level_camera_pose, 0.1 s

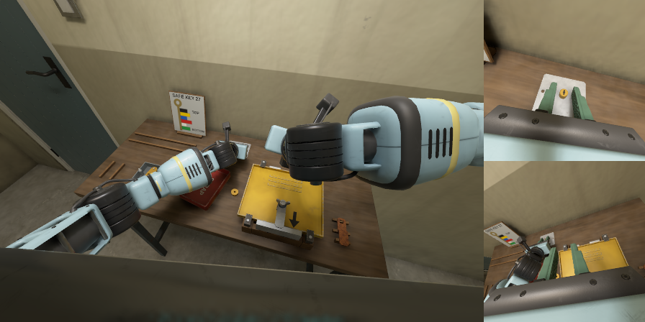R 109 320 338, 6 65 76, 95 19 -23, 26. L -18 546 562, 19 58 80, 97 1 -24, 30. Base. Camera 1421, 0 75 66, 100 0 0
R527580334506565576595519477026 L495637391519558580597501476030 B500500500

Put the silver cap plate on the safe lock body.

L495638391
